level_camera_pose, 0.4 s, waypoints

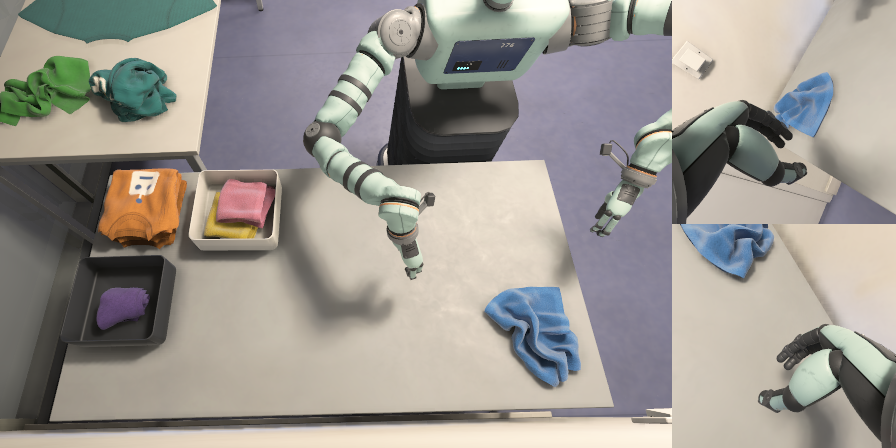R 140 910 336, -3 96 27, 32 26 -91, 39, tips 13 13 105, 18 65 105, 4 65 105. L 585 885 410, -5 99 -12, 44 13 89, 31, tips 12 -18 104, 18 -61 105, 3 -61 105. Base. Camera 1797, -3 91 42, 100 3 0
R535728334497596527532526409039t500500500i500500500m500500500 L646721353495599488544513589031t500500500i500500500m500500500 B500500500

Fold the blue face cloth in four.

R544731331498598517545516412038t500501500 L645725349496600491547510588032t501501500i500499500m500499500
